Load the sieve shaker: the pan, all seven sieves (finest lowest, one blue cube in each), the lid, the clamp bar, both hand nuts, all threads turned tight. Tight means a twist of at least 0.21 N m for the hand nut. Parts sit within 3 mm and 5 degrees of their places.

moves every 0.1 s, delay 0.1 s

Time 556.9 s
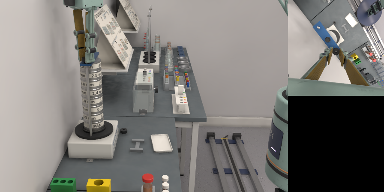C522 R452576534500600500563500423030e558439534

R500500500500535500500
R500500500500519500500
hold
hold
R500500500500499500510
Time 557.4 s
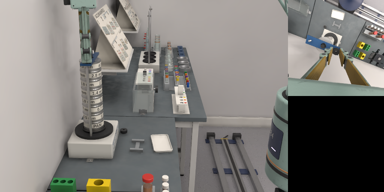C522 R452576534500600500520500402030e558439534

hold
R500500500500500500500
hold
R500499500500498500500
R500499500500485500500
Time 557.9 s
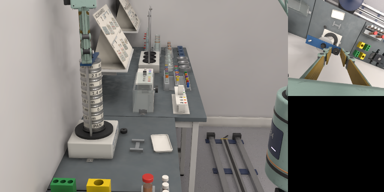C522 R452576534500600500521500402040e558439534

R500500500500469500500
R500501500500460500500
R500500500500458500500
R500500500500458500500
R500500500500458500500
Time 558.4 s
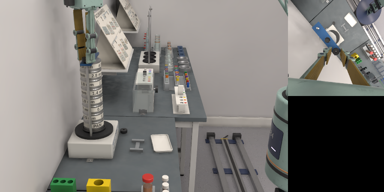C522 R452575534500600500572500431040e558439534

R500500500500459500500
R500500500500459500500
R500500500500458500500
R500500500500458500500
R500500500500459500500
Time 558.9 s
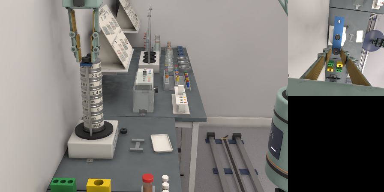C522 R452576534500600500600500500040e558439534

R500500500500459500500
R499500500500458500500
R500500500500458500500
R500500500500459500500
R500500500500459500500
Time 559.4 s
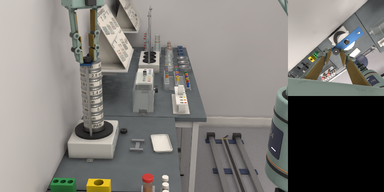C522 R452576534500600500572500569040e558439534

R500500500500458500500
R500500500500458500500
R500500500500459500500
R500500500500459500500
R500500500500458500500
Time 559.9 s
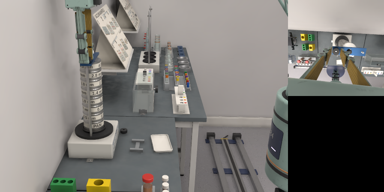C522 R452576534500600500505500600040e558439534

R500500500500458500500
R500500500500459500500
R500500500500459500500
R500500500500458501500
R500500500500458501500
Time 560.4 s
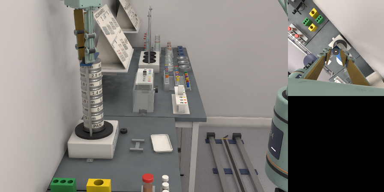C522 R452576534500600500435500576040e558439534

R501499500500459500500
R500500500500459500500
R500500500500459500500
R500500501500458500500
R499500500500458500500
